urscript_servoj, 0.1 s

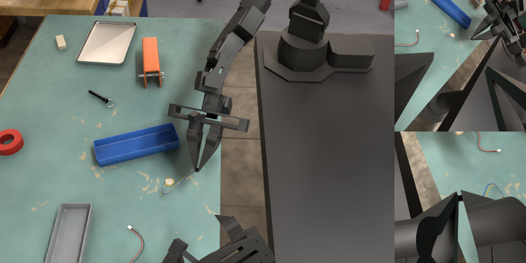R joints 55 16 104 46 22 123, 325 3 83, 17 71 -69, 97 -25 -3, 5. L joints 28 -16 133 70 43 111, 315 189 161, 19 -82 -54, -81 -44 38, 66. Camera 305 460 678, 3 -67 -74, -100 -5 0
servoj([0.9575, 0.2830, 1.8076, 0.8095, 0.3862, 2.1387]) # right
rq_move(236) # right
servoj([0.4855, -0.2759, 2.3146, 1.2284, 0.7426, 1.9357]) # left
rq_move(0) # left

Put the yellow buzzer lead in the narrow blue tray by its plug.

servoj([0.9322, 0.2163, 1.7598, 0.6396, 0.4628, 2.3291]) # right
rq_move(255) # right
